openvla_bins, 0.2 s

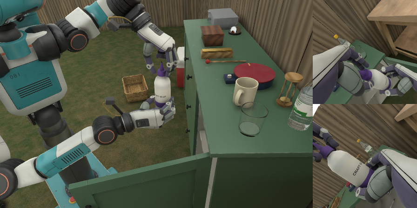R 30 -16 700, 53 -58 62, 84 26 -47, 38, tips 15 17 122, 21 71 123, 4 70 123, -13 71 119, -28 67 108. L 14 -100 630, 6 81 58, -93 -18 33, 33, tips 15 -24 122, 23 -72 123, 6 -72 122, -9 -31 78, -18 -32 70. Camera 1335, -7 -79 -61

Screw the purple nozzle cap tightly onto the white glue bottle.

128 128 128 128 128 128 65 128 128 128 128 128 128 128 128 128 128 128 128 128 128 128 128 129 128 125 92 100 92 128 128 128 128 128 128 128 128 128 128 128 128 128 128 128
